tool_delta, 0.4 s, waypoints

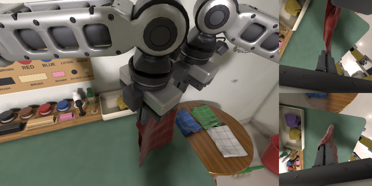R 103 234 300, -12 98 15, 64 19 -74, 3. L 8 234 217, -7 98 19, 65 18 -74, 4. Base. Head -10 37. Camera 1264, 0 60 80, 100 0 0

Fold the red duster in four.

R539539492501503514502 L542526498500504514496 B500500500
